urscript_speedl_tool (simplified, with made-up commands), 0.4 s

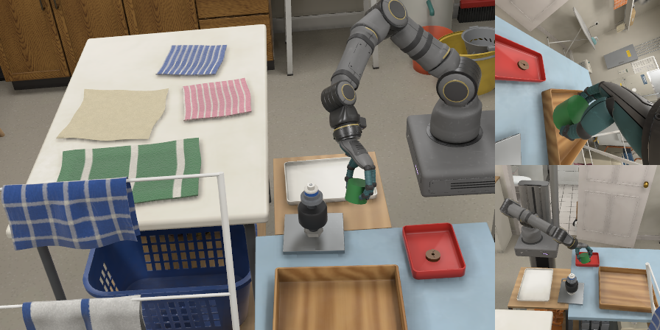R 150 1029 1269, -22 94 -26, 53 -11 -84, 45, tips 13 10 105, 18 68 105, 3 67 105. Base. Camera 1221, -6 59 80, 100 10 0

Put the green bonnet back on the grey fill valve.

speedl(in_tool([-0.079, -0.166, -0.007, 0.13, 0.55, -0.28]), a=5)
rq_move(159)
set_thumb([0.000, 0.000, 0.000])
set_index([0.000, 0.000, 0.000])
set_middle([0.000, 0.000, 0.000])
set_base([0.000, 0.000, 0.000])
